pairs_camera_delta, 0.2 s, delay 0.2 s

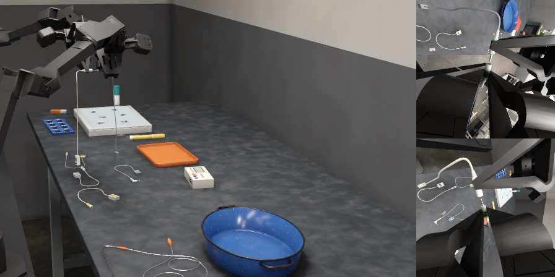R -287 -191 1892, -26 42 87, -20 -91 38, 5. L -335 -191 1888, 25 81 -53, 22 -59 -78, 7. Camera 649, 2 -96 -26

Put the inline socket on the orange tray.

R: position x=-3 y=-1 z=-2 rotation rx=+0.0 ry=+0.0 rz=-0.1 grip=-4 | L: position x=+0 y=+0 z=+0 grip=-4
